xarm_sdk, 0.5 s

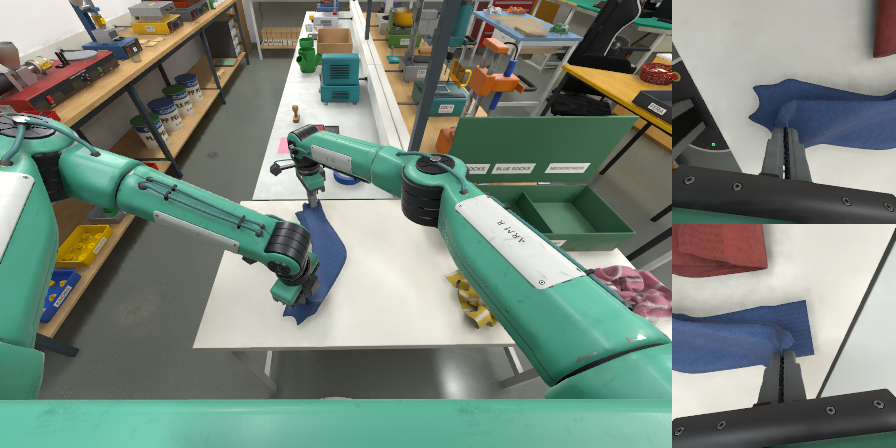R 723 75 65, -5 -2 -100, 89 45 -5, 3. L 405 80 66, 5 -3 -100, 89 -45 6, 3. Base. Head 0 49. Camera 135 1 634, 66 0 -75, 0 -100 0
right.set_servo_cartesian([723.3, 74.8, 64.8, -176.9, 0.0, 116.8])
right.set_gripper_position(19)
left.set_servo_cartesian([405.2, 79.8, 65.8, 176.7, 0.0, 63.3])
left.set_gripper_position(26)
base.move(0.0, 0.0, 0.0)
head.move(-0.1, 48.6)

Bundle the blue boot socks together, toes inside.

right.set_servo_cartesian([724.0, 86.4, 39.7, -177.1, -0.1, 116.8])
right.set_gripper_position(0)
left.set_servo_cartesian([405.2, 90.8, 40.8, 176.7, 0.0, 63.4])
left.set_gripper_position(48)
base.move(0.0, 0.1, 0.0)
